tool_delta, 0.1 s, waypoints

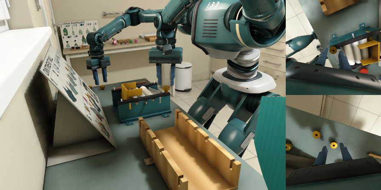R -231 337 1019, 1 100 0, 66 0 75, 40. L 69 258 733, -1 100 0, -97 -1 26, 35. Base. Camera 384, -2 38 92, 100 6 0

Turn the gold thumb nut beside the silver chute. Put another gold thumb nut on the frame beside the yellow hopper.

R499502514500501501501 L500500511500500487500 B500500500
